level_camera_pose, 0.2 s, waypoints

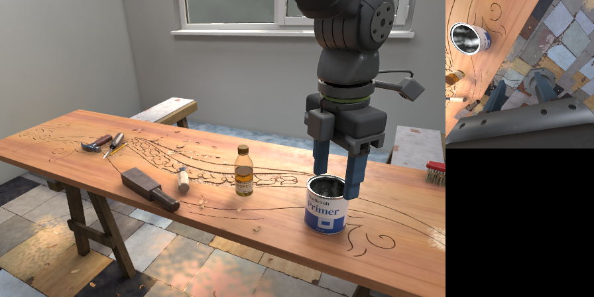R 156 265 408, 1 100 2, 34 1 -94, 62. Camera 1098, -3 45 89, 100 6 0
R539566352501600502534501406062

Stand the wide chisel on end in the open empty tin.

R529569363502600504544503410062
